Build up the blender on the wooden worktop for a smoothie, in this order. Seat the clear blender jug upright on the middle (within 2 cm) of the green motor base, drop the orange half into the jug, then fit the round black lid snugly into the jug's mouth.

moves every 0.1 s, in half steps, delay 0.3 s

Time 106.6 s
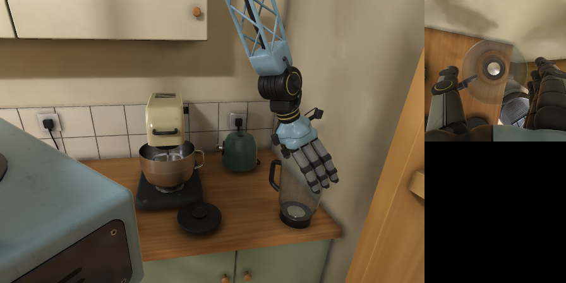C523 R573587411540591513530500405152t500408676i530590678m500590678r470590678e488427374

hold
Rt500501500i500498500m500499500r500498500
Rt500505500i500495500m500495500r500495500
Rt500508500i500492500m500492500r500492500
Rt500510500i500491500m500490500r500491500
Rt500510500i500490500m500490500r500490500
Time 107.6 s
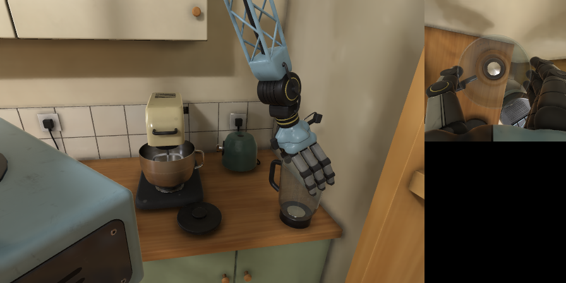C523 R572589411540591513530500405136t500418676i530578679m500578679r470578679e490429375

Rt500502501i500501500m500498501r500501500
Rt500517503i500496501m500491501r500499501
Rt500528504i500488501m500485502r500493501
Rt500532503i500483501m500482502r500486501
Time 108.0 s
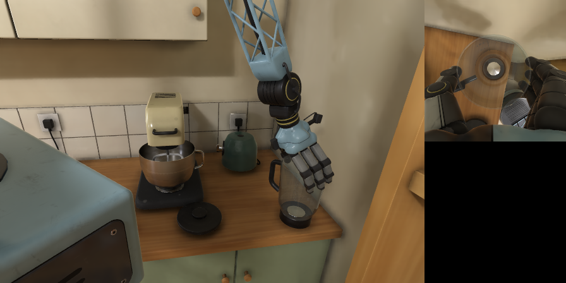C523 R572589411540591513530500405141t500413675i530570678m500578678r470567678e490429375

Rt500528503i500482501m500481502r500484501
Rt500526503m500480502
hold
hold
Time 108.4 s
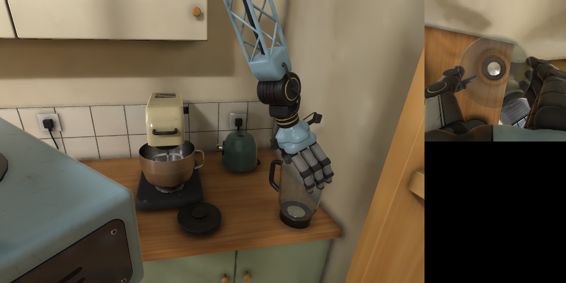C523 R572589411540591513530500405131t500421677i530571678m500576678r470569678e489429375

hold
hold
R502496498
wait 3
R498480500
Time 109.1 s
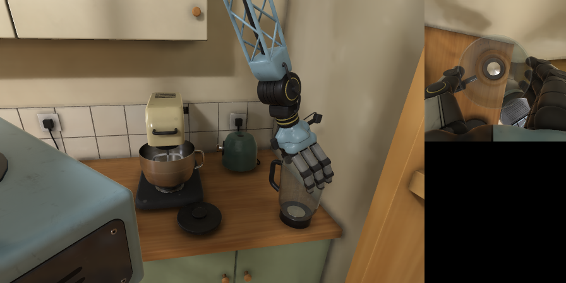C523 R573589411540591512530499405131t500421676i530571678m500576678r470569678e489429375

R498460502500498500500
R494434514502492500500
R485416523502484500500
R481416537500474500500
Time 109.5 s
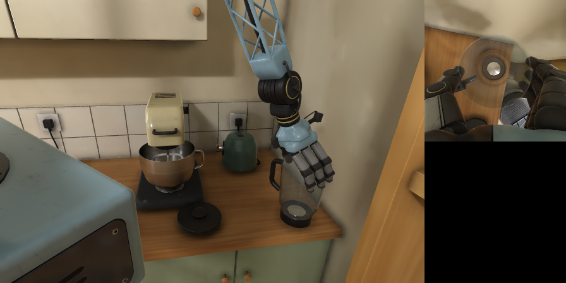C523 R573587411540591512531499405131t500421676i530571678m500576678r470569678e489428375

R474430549500468500500
R474444557500466502500
R474450557502466502500e528466457
R474454559502466502500e531474461
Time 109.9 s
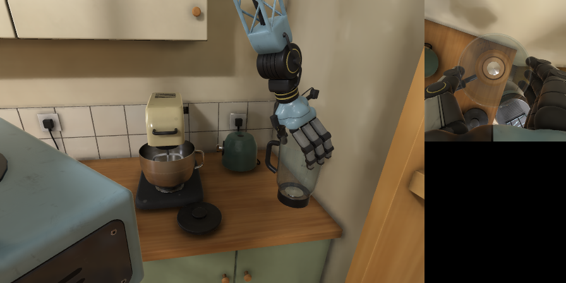C523 R569571417538591518545499411130t500421676i530571678m500575678r470568678e486417368

R474456561502466502500e533480465
R474462565502466502500e535488469
R474466567502466502500e537494473
R474468567502466502500
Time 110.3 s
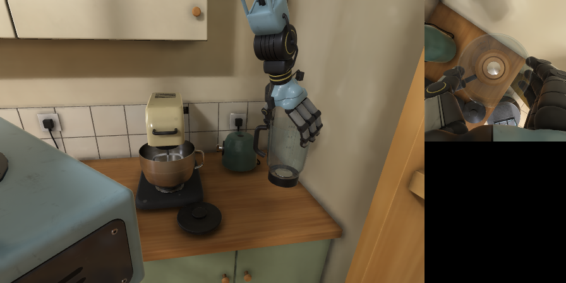C523 R563561431532591527566499425130t500421676i530571678m500575678r470568678e489410360

R474470569502466502500
R474472569502466502500
R473472571504466502500
R473472571504466502500
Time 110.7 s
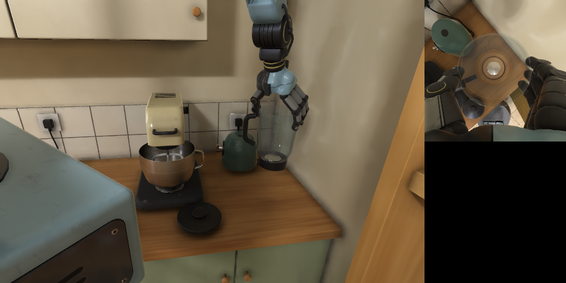C523 R557554446524591534584499445130t500421676i530571678m500575678r470568678e495409356

R474472569502466502500
R473474571502466502500
R475472571502466502500
R478476561502470502500
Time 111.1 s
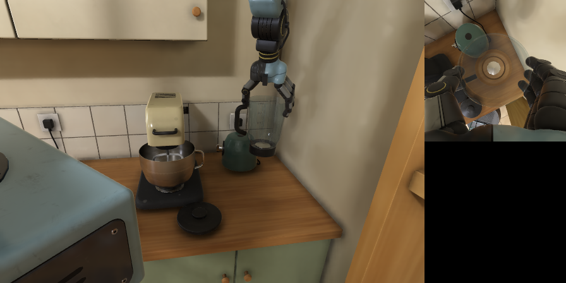C523 R551549462514591540595499469130t500421676i530571678m500575678r470568678e502412355

R480480549502476502500
R487484536502484502500
R491486524502488502500
hold
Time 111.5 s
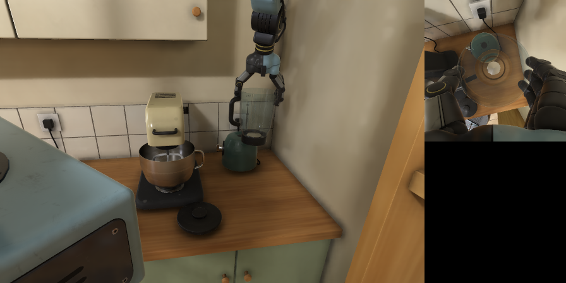C523 R546545476504591541600499493130t500421676i530571678m500575678r470568678e509419357

hold
hold
R498494500
R498496502
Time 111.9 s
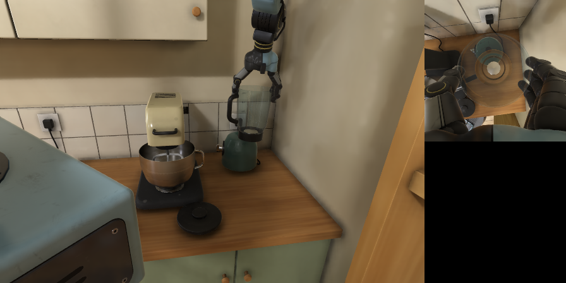C523 R544543481500591542600500500130t500421676i530571678m500575678r470568678e511422358

R496496512
R489496528
R482498551
R478502567
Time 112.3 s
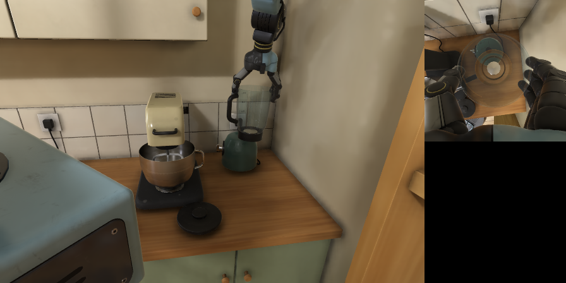C523 R544543481500591542600500500130t500421676i530571678m500575678r470568678e511422358

R478502567e487544542
R480502555
R487502538
R491508526
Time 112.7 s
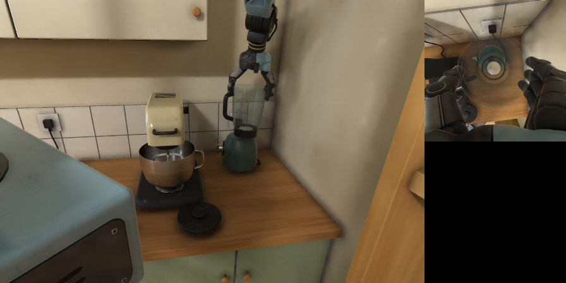C523 R540544493500591542600500500130t500421676i530571678m500575678r470568678e508429365

R493516516
R496520510
R498520502
R500516498
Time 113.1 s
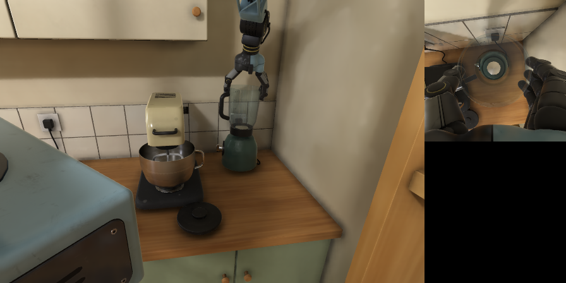C523 R537547502500591542600500500130t500421676i530571678m500575678r470568678e506437372

R500510496
hold
hold
R500514500t500517502i500487502m500484502r500494501
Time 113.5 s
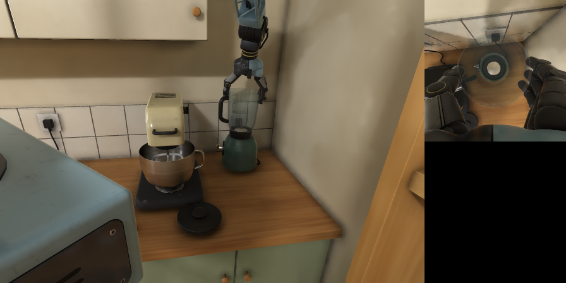C523 R536550503500590543600500500130t500421676i530571678m500574678r470568678e506440374

Rt500509503i500502502m500492503r500509501
R502512500t500494502i500523497m500504503r500528496
R502512500t500489501i500540489m500509502r500545486
Rt500487499i500541483m500513499r500541483
